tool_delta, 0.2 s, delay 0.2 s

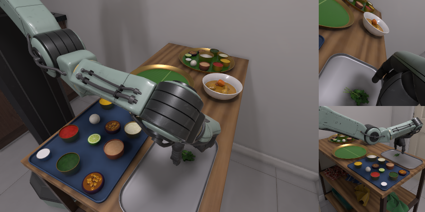R 94 392 277, 0 100 0, 69 1 72, 52, tips 20 8 149, 19 105 150, 8 52 89, -13 48 79. Base. Camera 456, 2 65 76, 100 -4 0

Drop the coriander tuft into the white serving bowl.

R503504508500500500479t502513483i502483480m500500500r500500500 B500500500
